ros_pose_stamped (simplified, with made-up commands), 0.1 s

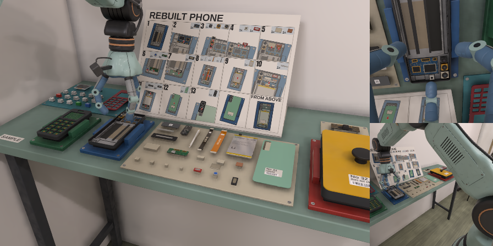R 523 99 56, -18 1 -98, 52 85 -8, 71, tips 0 -43 146, 36 21 145, -39 22 147. Camera -39 -345 397, 79 38 -48, 42 -91 -2
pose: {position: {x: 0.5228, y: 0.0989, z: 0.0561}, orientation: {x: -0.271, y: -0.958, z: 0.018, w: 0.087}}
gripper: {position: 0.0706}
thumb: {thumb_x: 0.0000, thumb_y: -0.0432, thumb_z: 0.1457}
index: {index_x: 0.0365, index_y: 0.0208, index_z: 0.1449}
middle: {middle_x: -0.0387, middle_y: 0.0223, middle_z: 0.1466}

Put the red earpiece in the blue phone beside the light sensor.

pose: {position: {x: 0.5163, y: 0.0812, z: 0.0600}, orientation: {x: -0.288, y: -0.954, z: 0.015, w: 0.079}}
gripper: {position: 0.0483}
thumb: {thumb_x: 0.0000, thumb_y: -0.0312, thumb_z: 0.1327}
index: {index_x: 0.0265, index_y: 0.0148, index_z: 0.1329}
middle: {middle_x: -0.0287, middle_y: 0.0163, middle_z: 0.1336}
